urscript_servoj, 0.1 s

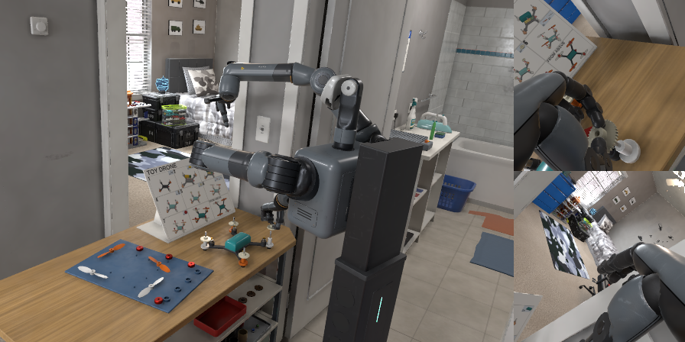R joints 142 21 -134 58 -75 70 -110, 685 -28 470, 24 -36 -90, 86 -36 37, 96, tips 17 -13 122, 29 106 123, 6 107 125, -18 107 121. L joints 83 32 -93 124 -141 85 -71, 358 -46 96, 3 1 -100, -99 13 -2, 3, tips 17 -32 107, 25 -58 109, 6 -45 64, -13 -42 57. Torso joints 635. Base. Camera -689 1024 828, 70 -64 -32, -65 -75 8
servoj([2.4700, 0.3716, -2.3317, 1.0164, -1.3165, 1.2279, -1.9201]) # right
rq_move(0) # right
set_thumb([0.017, -0.013, 0.122]) # right
set_index([0.029, 0.106, 0.123]) # right
set_middle([0.006, 0.107, 0.125]) # right
set_ring([-0.018, 0.107, 0.121]) # right
servoj([1.4544, 0.5650, -1.6161, 2.1577, -2.4581, 1.4845, -1.2432]) # left
rq_move(247) # left
set_thumb([0.017, -0.032, 0.107]) # left
set_index([0.025, -0.058, 0.109]) # left
set_middle([0.006, -0.045, 0.064]) # left
set_ring([-0.013, -0.042, 0.057]) # left
set_torso([0.635])
set_base([0.000, 0.000, 0.0000])

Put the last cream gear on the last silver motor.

servoj([2.4708, 0.3731, -2.3318, 1.0188, -1.3168, 1.2268, -1.9189]) # right
set_index([0.029, 0.106, 0.124]) # right
servoj([1.4435, 0.5540, -1.6284, 2.1511, -2.4821, 1.4741, -1.2338]) # left
rq_move(254) # left
set_thumb([0.018, -0.036, 0.106]) # left
set_index([0.024, -0.053, 0.107]) # left
set_ring([-0.013, -0.041, 0.057]) # left
set_base([0.000, 0.000, 0.0004])
